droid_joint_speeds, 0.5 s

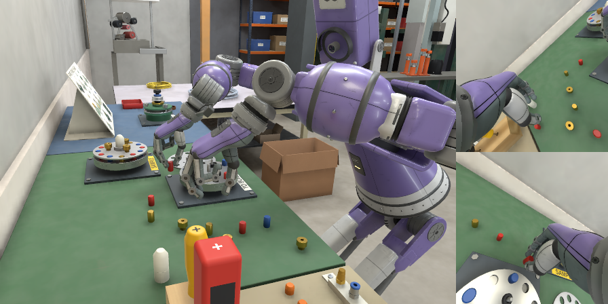R joints 137 34 -101 104 -117 78 -96, 589 -90 82, 1 0 -100, 99 -17 1, 8, tips 15 32 124, 24 56 125, 6 55 125, -10 42 58. L joints 146 64 -97 108 83 -69 36, 554 243 154, 0 0 -100, -98 20 0, 33, tips 15 -23 125, 24 -71 126, 6 -71 126, -10 -40 66. Torso joints 332. Base. Camera 702 800 436, -28 -90 -34, -96 29 2

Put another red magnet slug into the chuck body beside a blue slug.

[0.04, 0.18, 0.01, 0.38, -0.02, 0.12, 0.17, 1.00, 0.000, 0.000, 0.000, 0.000, 0.000, 0.000, 0.000, -0.003, 0.000, 0.000, 0.003, -0.004, 0.00, 0.00, 0.00, 0.00, 0.00, 0.00, 0.00, 0.66, 0.000, 0.000, 0.000, 0.000, 0.000, 0.000, 0.000, 0.000, 0.000, 0.000, 0.000, 0.000, 0.000, 0.000, 0.000, 0.000]
